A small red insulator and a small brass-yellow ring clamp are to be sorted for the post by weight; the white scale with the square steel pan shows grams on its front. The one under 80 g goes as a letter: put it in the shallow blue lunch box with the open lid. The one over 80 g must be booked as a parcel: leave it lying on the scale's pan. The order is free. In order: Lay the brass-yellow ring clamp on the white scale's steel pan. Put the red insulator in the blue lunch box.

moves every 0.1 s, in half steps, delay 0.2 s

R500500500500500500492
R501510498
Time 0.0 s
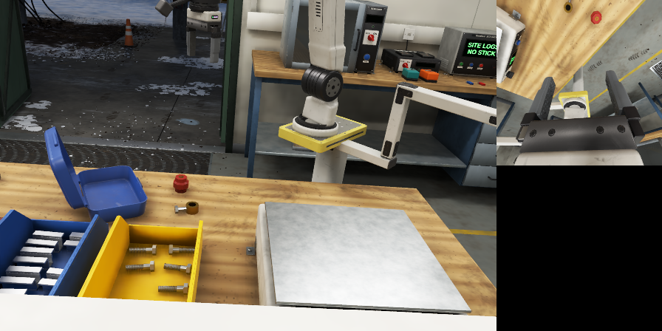C526 R480549484500600500428500569068

R500528494500504500500
R499552489500506500500
R496574484500510500500
R497590480500514500500
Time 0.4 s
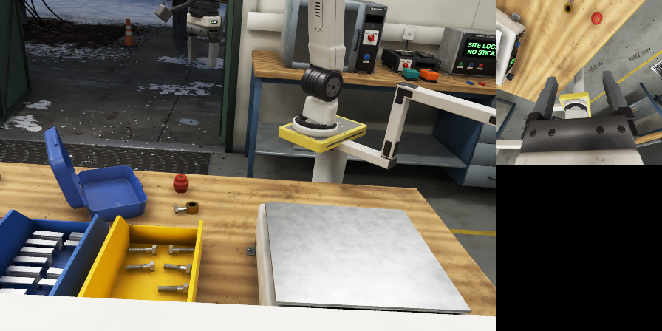C526 R480555483500600500429500571060

R497596480500516500500
R497598480500516500500
R497600480500516500500
R498600479500518500500
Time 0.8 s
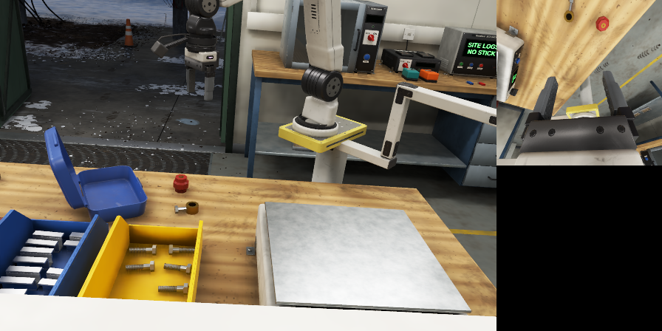C526 R480575479500600500437500578060

R495600480500518500500
R495600480500518500500
R497600480499518502500
R497600480499518502500
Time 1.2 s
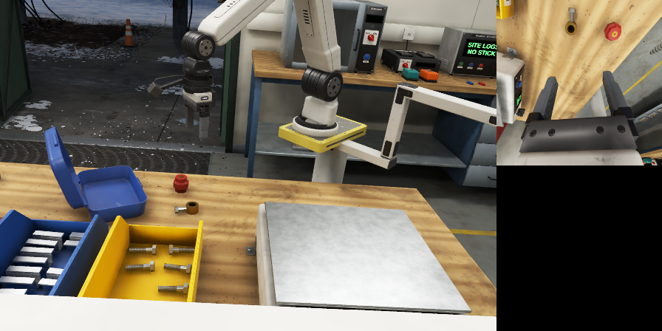C526 R479596474500600501448500585060

R499600483498516499500
R498596487498514499500
R498590491500514500500
R500574494500510500500
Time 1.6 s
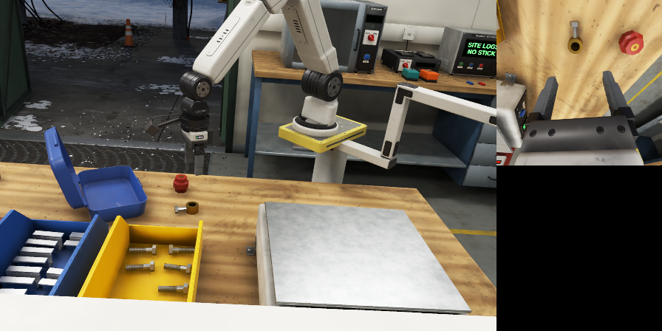C526 R478615471500600500457500590060

R499552498500506500500
R500528500
R500510500
hold
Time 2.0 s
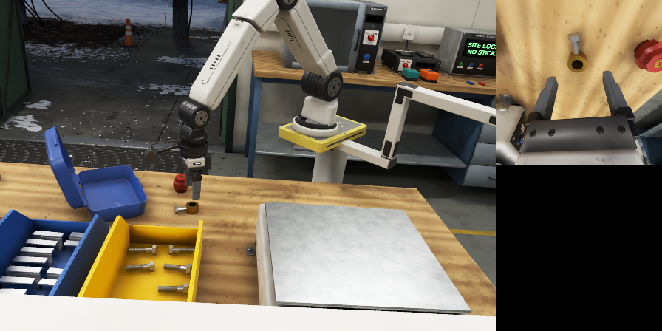C526 R478629470500600500463500593060

hold
R500502500
R501514498
R501530498
R499538496
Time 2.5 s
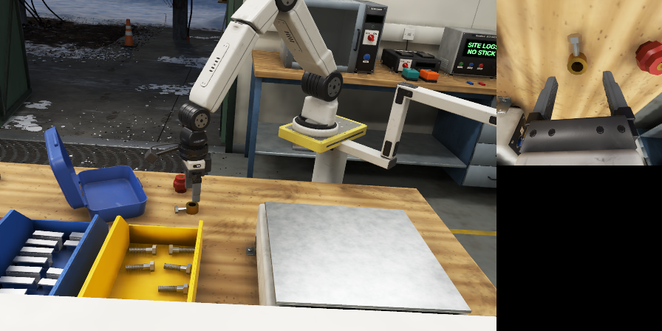C526 R478630470500600500463500593060

R499540498
R501534498
R501526498
R501514498
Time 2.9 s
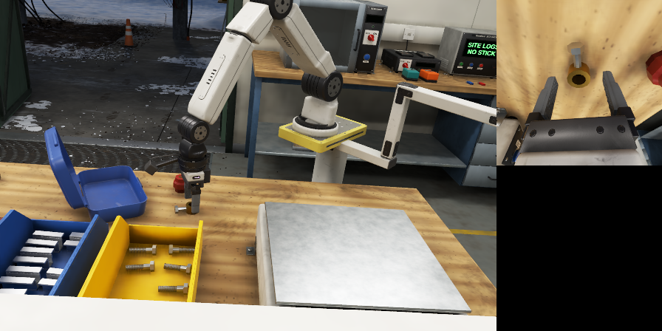C526 R478638469500600500463500593060

hold
hold
R500500500500500500460
R500500500500500500460
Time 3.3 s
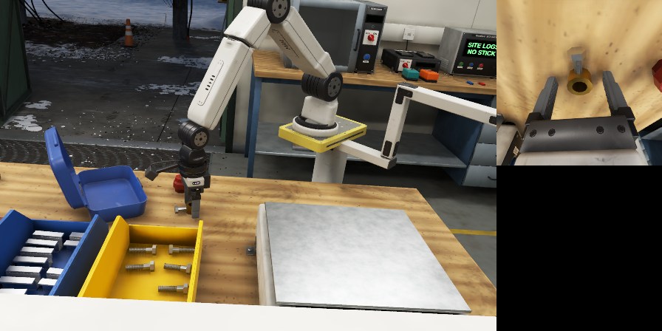C526 R478640469500600500463500593060

R500500500500500500460
R500500500500500500466
hold
hold
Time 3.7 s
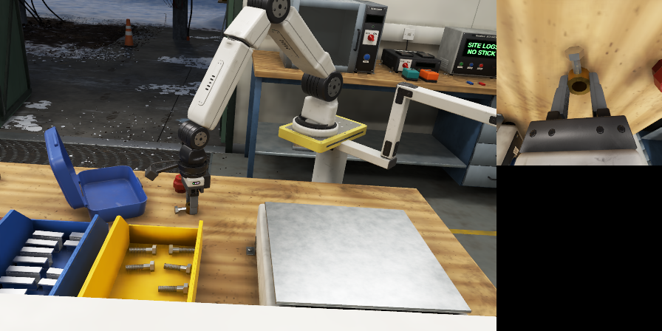C526 R478640469500600500463500593025

R500498500
R500480500
R503458497500498500500
R515436486500492500500
R529420471500484500500
R544416457500480500500
